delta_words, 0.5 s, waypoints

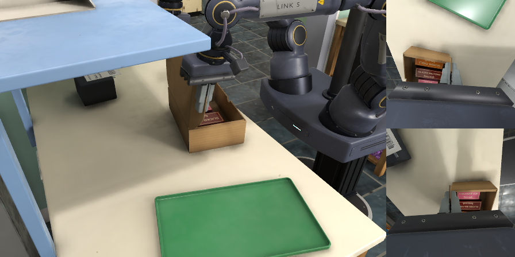R -80 375 921, -9 99 -12, 95 12 27, 2. L 16 377 622, -15 99 4, -88 -12 -45, 2. Base. Camera 542, -1 58 82, 100 1 0

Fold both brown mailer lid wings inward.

R right 12 down 2 tipnear 2 cw 15 close 2 L right 9 down 2 away 6 tipaway 2 ccw 13 tipleft 1 close 2 B500500500
